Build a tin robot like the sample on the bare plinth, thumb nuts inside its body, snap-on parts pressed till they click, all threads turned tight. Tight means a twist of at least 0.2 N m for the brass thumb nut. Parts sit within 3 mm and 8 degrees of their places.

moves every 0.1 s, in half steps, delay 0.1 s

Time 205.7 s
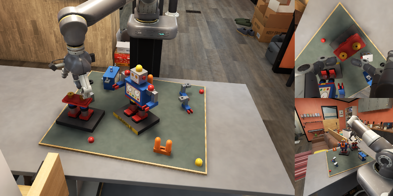C537 R443644448499600500448500585037t500468658i530625657m500529660r470624657e505557523

hold
Rt500498503m500503503
Rt500486512m500516512
Rt500466520m500538519
Rt500448516m500547516
Rt500453507m500540507
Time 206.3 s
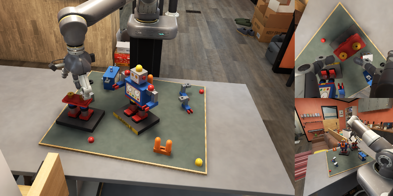C537 R443644448499600500448500585067t500456669i530625657m500546673r470624657e504557523

Rm500526499
Rt500486497
hold
hold
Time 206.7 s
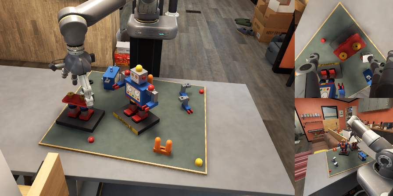C537 R443644448499600500448500585152t500409677i530625657m500588679r470624657e504557523

R500500500500490500500t500507500m500492500
R500498502500478500500t500511500m500488500
R498498502500460500500t500511499m500489499
R498496502500444500500t500509499m500490499
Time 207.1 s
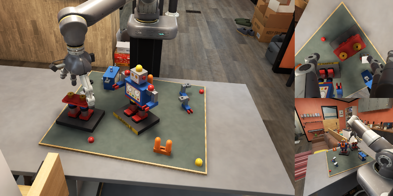C537 R443644448500600500441500581144t500414677i530625657m500582679r470624657e504557524

R498496500500428500500t500507499m500489499
R498496502500418500500t500507500m500488500
R498496502500416500500t500507500m500487500
R498494502500416500500t500507500m500487501
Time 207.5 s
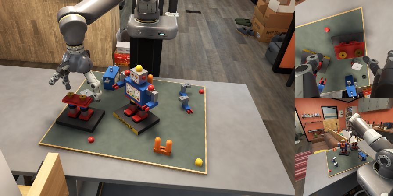C537 R442644448500600500408500539121t500424676i530625657m500568678r470624657e500553526

R496496503500414500500t500508499m500487500
R496496503500414500500t500508500m500488500
R498496502500416500500t500509500m500488500
R498494502500416500500t500509500m500488500
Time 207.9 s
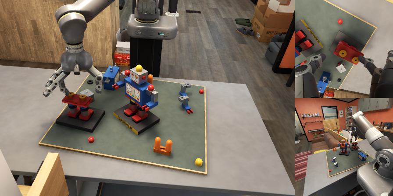C537 R442643448500600499403500474097t500433676i530625657m500553678r470624657e495549528

R498496502500414500500t500510500m500488500
R498496502500416500500t500510500m500488500
R496496503500416500500t500510500m500488500
R498498500500414500500t500510500m500494500
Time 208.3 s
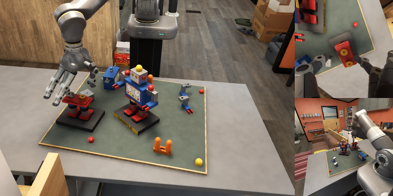C537 R442642449500600499439500421073t500443676i530625657m500539678r470624657e490547531

R500498500500414500500t500511500m500495500e487496506
R500498500500416502500t500512500m500496500
R502500498500416500500t500512500
R502500498500416500500t500512500
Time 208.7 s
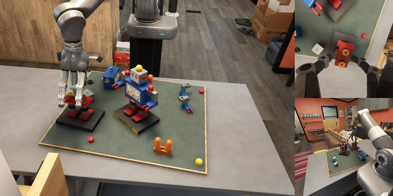C537 R441642449500600499501499400054t500454676i530625657m500531678r470624657e486545533

R502500498500414500500t500501500m500498500
R504500497500414500500t500508498i500497503m500487496r500497503
R502502498500416500500t500504500i500499500m500501500r500501500
R500502498500416500500t500505500m500503501
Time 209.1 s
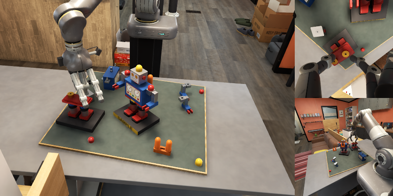C537 R442642448501600500563499422041t500462676i530625657m500526677r470624657e482545534

R502500498500414500500t500501500i500501499m500503501r500501499
R504500499500414500500t500503500i500505496m500503501
R502502500500416500500t500502500i500505496r500502498
R502502498500418500500
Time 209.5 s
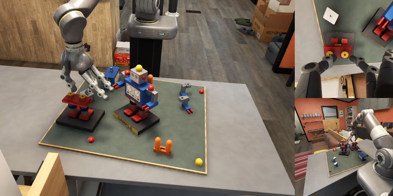C537 R442642448501600500597499477037t500467676i530622660m500527678r470623659e478545536

R502500498500424500500
R504500497500436500500
R502500498500454500500
R502500498500472500500
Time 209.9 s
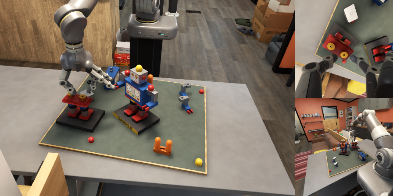C537 R443642448501600501594499534037t500468676i530623658m500529678r470623659e474546537

R500500500500488500500
hold
hold
hold
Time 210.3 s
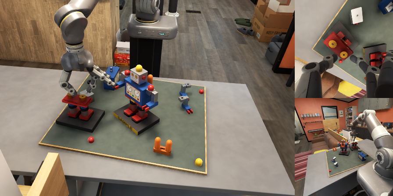C537 R443642447500600501589499546037t500469676i530623658m500529678r470623659e474546537

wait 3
R500504500t500502500i500501499m500496499r500501499
R502510500t500507498i500499501m500488496r500499501
R502518500498500500500t500503500i500501499m500495499r500501499
R502524500t500508498i500499501m500488497r500499501
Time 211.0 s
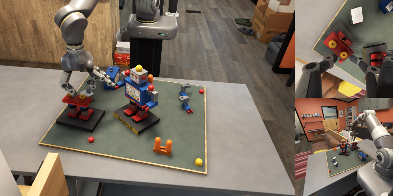C537 R443643447500600501589499546032t500470675i530623659m500525677r470622659e474547537

R502524500t500498501i500502498m500506502r500503497
R502520500
R500514500m500509502
R500508500i500503497m500504501r500504496
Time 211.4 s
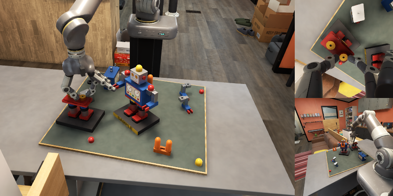C537 R443648447500600500589500546028t500473675i530622659m500524677r470622660e473548536

R500502500
Ri500504496
hold
Rr500503497
Rt500498501
R500498500r500504496
R500496500
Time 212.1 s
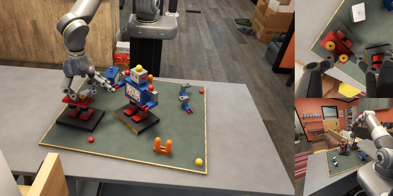C537 R443649447500600500589500546032t500472676i530622659m500527678r470621660e473548536

R500496500
hold
Rt500500499
hold
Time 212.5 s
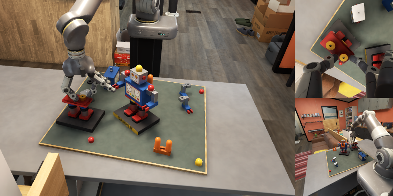C537 R443648447500600500589500546034t500470676i530622659m500527678r470621660e473548536

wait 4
R498500502t500504500i500503497m500495500r500503497
hold
Rm500495500
Rt500504501m500495500r500504496
Rt500504500m500495500
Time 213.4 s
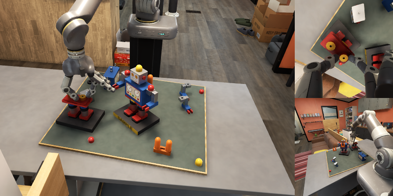C537 R443648447500600500589500546025t500474675i530621660m500523678r470620661e473548536

Rt500504500m500499500
Rt500502499i500503497m500496498
Rt500505498i500501499m500490496r500502498
R500500500500506500500t500508497i500496503m500485494r500498502
R500498500500544500500t500509497i500493505m500485495r500494505
R500498500500586500500i500493505r500493505
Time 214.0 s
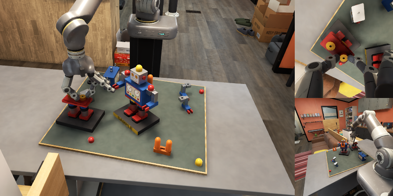C537 R443648447500600500590500544021t500476676i530619662m500520678r470618663e473548536

R500498500500604502500i500496503r500493505
R500498500500606502500i500499500r500495504
R500498500500606500500i500501499r500494504e530502487
R500498500500606500500
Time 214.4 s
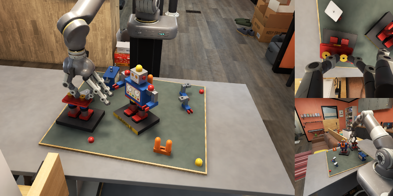C537 R443648447499600500596500474021t500476675i530607671m500520678r470611668e478547534

R500498500500604500500i500503498r500498501
R500498500500604500500
R500498500500606500500
R500498500500606500500
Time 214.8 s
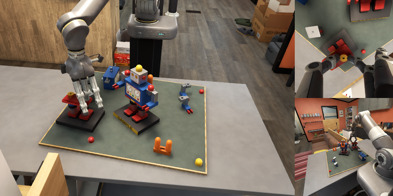C537 R443648447500600500547500412021t500476675i530604673m500520678r470603674e484548532

R500498500500606500500
R500498500500606500500
R500498500500604500500
R500498500500604500500
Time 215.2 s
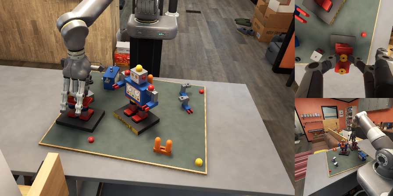C537 R443648447500600500467500405021t500476676i530605672m500520678r470603674e489550529

R500498500500606500500
R500498502500606500500
R500498502500604500500e530512487
R500498500500604500500
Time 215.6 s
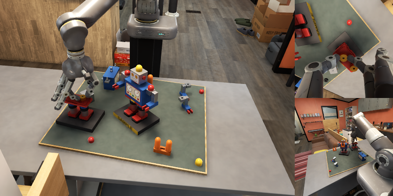C537 R443648447500600500409501459021t500476676i530605672m500520678r470603674e494552527

R500498500500606500500
R500498502500606500500
R500498502500606502500
R500498502500604502500
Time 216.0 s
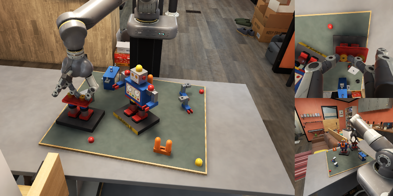C537 R443648447501600500408501538021t500476676i530605672m500520678r470603674e500556524

R500498500500604500500
R500498500500606500500
R500498502500606500500
R500498502500606500500e526530487
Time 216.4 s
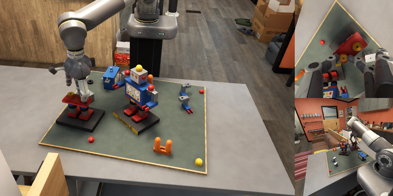C537 R443648447500600500464500593021t500476676i530605672m500520678r470603674e505560522

R500498500500606500500
R502498500500598502500
R500498500500560502500
R500498500500520500500
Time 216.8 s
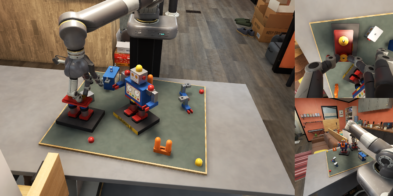C537 R443648447500600500542500591021t500476676i530605672m500520678r470603674e510566519

hold
hold
hold
hold
hold
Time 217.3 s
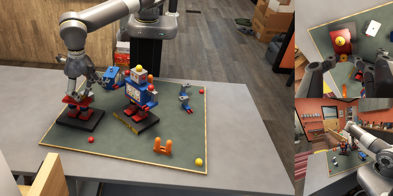C537 R443648447500600500549500587020t500476676i530605672m500520678r470603674e510567519

R500496500
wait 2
Rt500507498i500502499m500489496r500504498
R500496500t500502499i500501500m500496499r500502499
R500494500t500499500m500501500r500499500
R500494500500492500500t500498500m500502500r500498501
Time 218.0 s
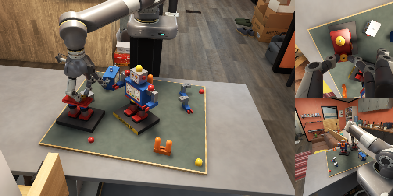C537 R443648447500600500549500587022t500476676i530606672m500521679r470605672e510567519

R500496500500456500500t500496500m500503499
R498500500500416500500t500495500m500504500
R498498500500398500500t500497500i500507495m500505500r500507496
R500496500500394500500t500498500i500508495r500514490
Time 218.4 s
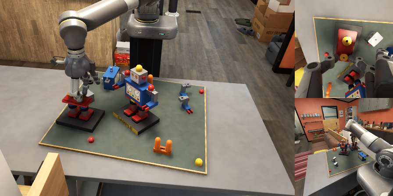C537 R443647447500600500508500600029t500472676i530605672m500524678r470603673e508564520

R500494500500394500500i500514490m500502500r500516488
R500496500500396500500i500510493r500514489
R500496500500396500500i500507495r500510492
R500496500500396500500i500506495r500506495
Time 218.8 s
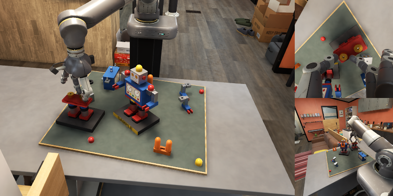C537 R443647447500600500433500574033t500471676i530617664m500527678r470620661e503558523

R500498500500396500500i500506495
R502500500500396500500e479486510
R500500498500396500500i500505496r500501499
R500500500500396500500
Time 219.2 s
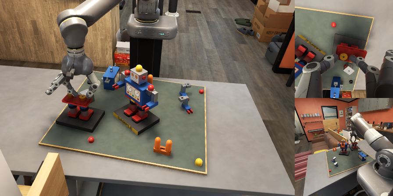C537 R443646447500600500400500502033t500471676i530622659m500527678r470624658e498553526

R500498500500396500500
R500498500500396500500i500502498
R502500500502396500500
R500500500502396500500
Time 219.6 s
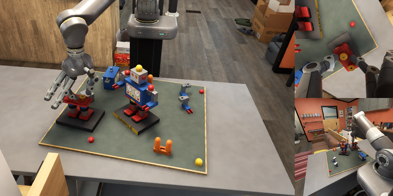C537 R443646447500600500430500429033t500471676i530623659m500527678r470625657e492550528

R500500502500396500500i500503497
R500500502500396500500
R502502502500396500500
R500502500500396500500e483496507
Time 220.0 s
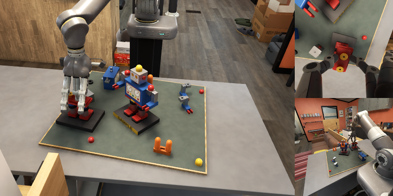C537 R443646447500600500503500400033t500471676i530622659m500527678r470625657e487548531

R498504500500396500500
R500504500500396500500
R500504500500396500500
R500502502500396500500
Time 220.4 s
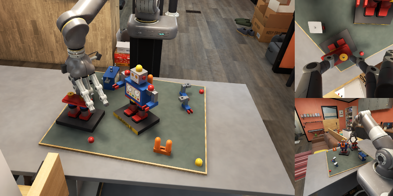C537 R443647447500600500574500433033t500471676i530622659m500527678r470625657e482547533

R500504502500396500500
R500504500500404500500
R500502500500442500500
R500500500500482500500
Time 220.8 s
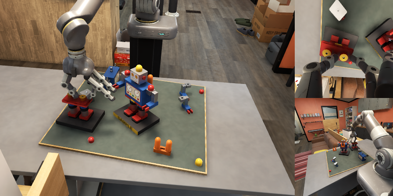C537 R443648447500600500600500500033t500471676i530622659m500527678r470625657e477547535

R502500500500498500500
hold
hold
hold
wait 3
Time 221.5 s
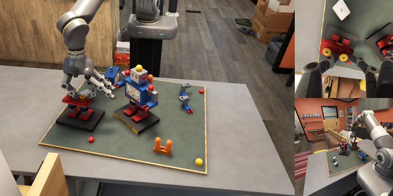C537 R443648447500600500600500504033t500471676i530622659m500527678r470625657e476547535

R500502502
hold
R500500500
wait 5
Rt500505500i500502498m500494500
hold
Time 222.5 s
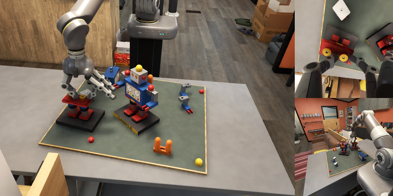C537 R443648447500600500600500504033t500471676i530622659m500527678r470625657e476547535

hold
Rt500501500i500503497m500494500
Rt500502499m500496498
Rt500506498i500501499m500491496r500495504
Rt500509497i500497503m500486494r500493506
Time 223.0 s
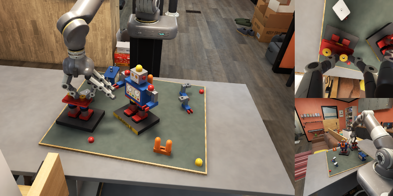C537 R443648447500600500600500504024t500474676i530621660m500522679r470625657e476547535

Rt500510497i500493505m500486495r500493506
R500498500502508500500i500492506r500492506
R500498500502546500500i500492506m500486495r500492506
R500498500500586500500i500492505r500492506
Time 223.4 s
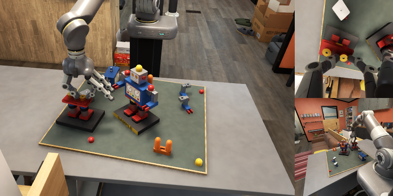C537 R443648447500600500600500501022t500476675i530614666m500521678r470617663e476548535

R500498500498604500500i500493505r500492505
R500498500500606500500r500492505
R500498500500606500500i500496502r500492505
R500498500500606500500i500501499r500492505
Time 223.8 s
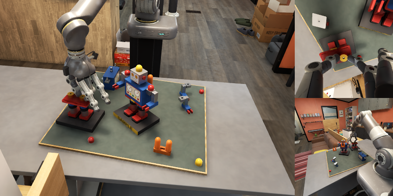C537 R443648447500600500575500434022t500476675i530607671m500521678r470607670e481548533

R500498500500606500500
R500498500500606500500i500498501r500497501e530506487
R500498500500606500500
R500500500500606500500
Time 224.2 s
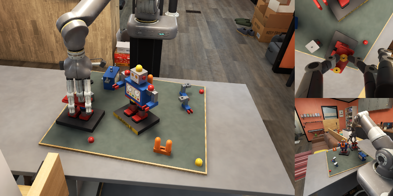C537 R443648447500600500503500400022t500476675i530606671m500521678r470599675e486549530

R500498500500606500500i500497502r500497501
R500498500500606500500
R500498500500606500500i500498501r500496502
R500498500498606500500i500500499
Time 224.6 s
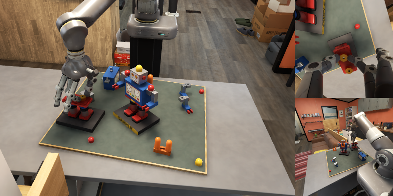C537 R443648447501600500429501430022t500476675i530602674m500521678r470597675e492551528

R500498502498606502500
R500498502500606500500i500499500
R500498500500606500500i500495502
R500498500500606500500e530522485
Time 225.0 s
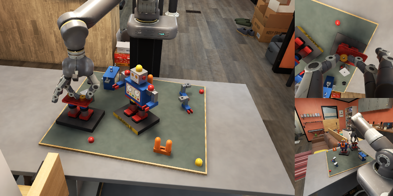C537 R443648447500600500400500504022t500476675i530601673m500521678r470595676e497553526

R500498502500606500500i500495502
R500500502500606500500
R500498502500606500500
R500498502500606500500
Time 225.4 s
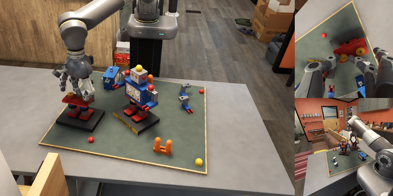C537 R443648447500600499435501576022t500476675i530595676m500521678r470595676e503558523

R500500500502606500500
R500500500502606500500
R500498500500606502500
R502498502500598502500
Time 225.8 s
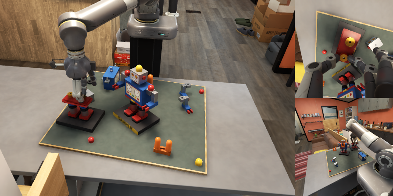C537 R443648447500600500512500599021t500476675i530595676m500521678r470595676e507564520

R502500500500560500500
R500502500500520500500
hold
R500500500500500500500
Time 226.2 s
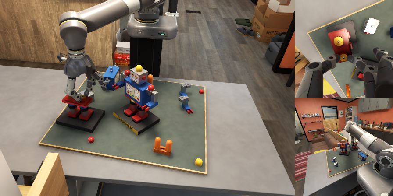C537 R443648447500600500556500583019t500477675i530595676m500519677r470595676e510567519

hold
Rt500506498m500490497
Rt500502499m500497499
Rt500499500m500501500
R500498500t500498500m500502500
R500498500500492500500t500497500m500503500e500504498
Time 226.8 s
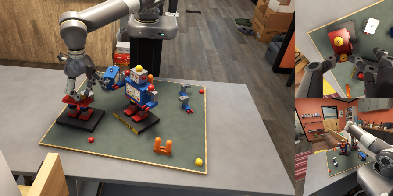C537 R443648447500600500556500583022t500476675i530595676m500521678r470595676e510567519

R498498500500454500500t500496500m500503500e494494503
R498498500500414500500t500497500
R498496500500396500500i500514493m500503500r500515492
R500494500500394500500t500499500i500517491m500503500r500519489
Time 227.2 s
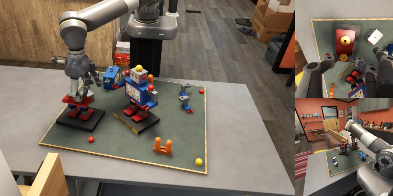C537 R443648447500600500515500599028t500472675i530595676m500524678r470595676e509565520

R502494498500394500500t500499500i500517490r500519489
R500496500500394500500i500516489r500516489
R500496500500394500500i500513490r500511491
R500496500500394500500i500510492r500507494
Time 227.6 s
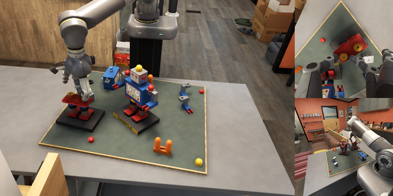C537 R443647447500600500438500578032t500472675i530617663m500527678r470619662e504558523

R500498498500394500500r500505496
R500500500500394500500
R500500500500394500500
R500498500500394500500e479488508
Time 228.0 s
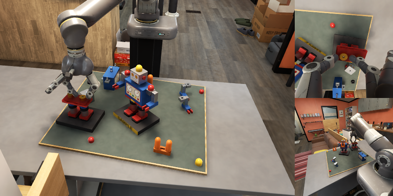C537 R443647447500600500400500507032t500471675i530624657m500527678r470624658e498553526

R500498500500394500500
R500500500500394500500
R500500500500394500500
R500500500500394500500
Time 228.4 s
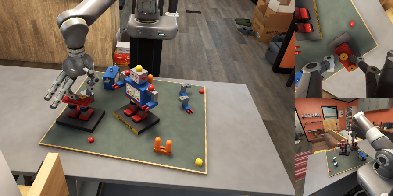C537 R443647447500600500427500431032t500471675i530624657m500527678r470625657e493550528

R502500500502396500500
R502500502502396500500
R500502500500394500500
R498504502500394500500
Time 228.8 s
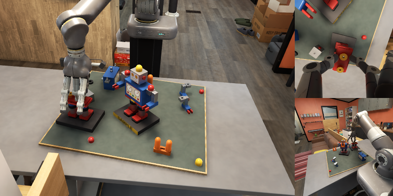C537 R443647447500600500500500400032t500471675i530624657m500527678r470625657e487549531

R500502500500394500500
R502502500500394500500
R500504500500394500500
R498504502500394500500
